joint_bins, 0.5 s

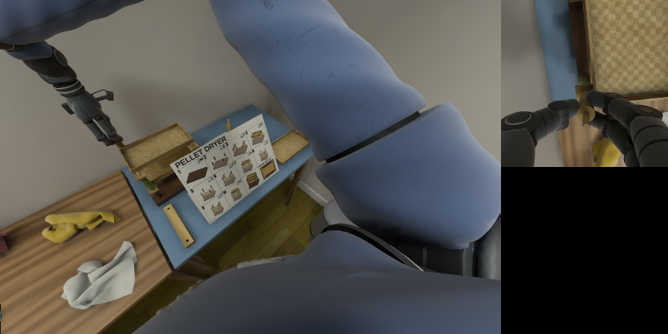R joints 115 -12 -111 75 -71 30 -15, 743 307 1044, 0 -1 -100, -98 -22 0, 7, tips 0 -17 176, 15 11 177, -15 14 178. Torso joints 674. Base. Camera 128 -25 1481, 57 -20 -80, -33 -94 0

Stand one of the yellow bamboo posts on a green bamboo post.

125 128 127 128 129 125 129 0 128 128 128 128 128 128 128 128 128 128 128 128 128
